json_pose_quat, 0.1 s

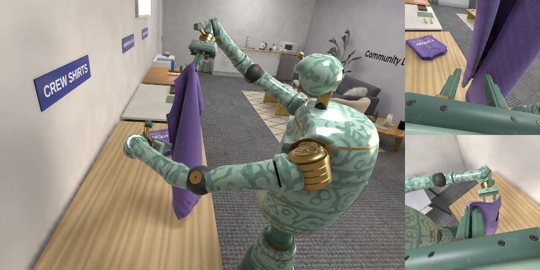R 509 -39 1580, 2 71 -70, 100 -3 -1, 3. L 582 62 1248, -7 -92 -38, -100 8 -1, 44. Base. Camera 124 848 1781, 30 -83 -46, -92 -39 9
{"right": {"position": [0.509, -0.039, 1.580], "rotation": [0.272, -0.663, -0.641, -0.274], "gripper": 0.003}, "left": {"position": [0.582, 0.062, 1.248], "rotation": [0.405, 0.562, -0.613, 0.380], "gripper": 0.044}, "base": [0.000, 0.000, 0.000]}

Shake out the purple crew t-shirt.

{"right": {"position": [0.509, -0.039, 1.581], "rotation": [0.272, -0.663, -0.641, -0.275], "gripper": 0.000}, "left": {"position": [0.582, 0.036, 1.239], "gripper": 0.041}}
